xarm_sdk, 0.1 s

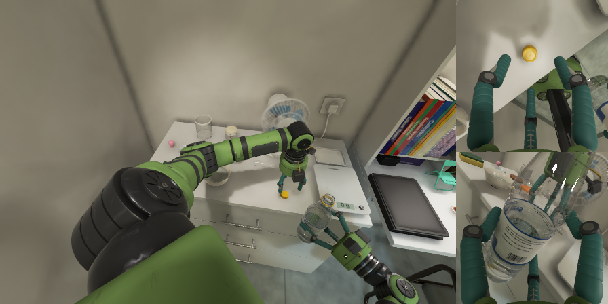R 465 153 113, 0 100 0, 50 0 86, 83. L 514 289 78, 8 -5 -100, 50 -86 8, 66. Camera 97 67 662, 40 58 -71, 82 -57 0
right.set_servo_cartesian([464.7, 153.4, 113.4, 90.1, -30.2, 179.7])
right.set_gripper_position(693)
left.set_servo_cartesian([513.9, 289.0, 78.0, 175.4, -2.5, 30.2])
left.set_gripper_position(547)

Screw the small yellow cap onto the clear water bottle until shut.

right.set_servo_cartesian([464.6, 153.3, 114.1, 90.0, -30.3, 179.8])
right.set_gripper_position(628)
left.set_servo_cartesian([518.6, 290.7, 58.0, 179.7, -0.2, 30.1])
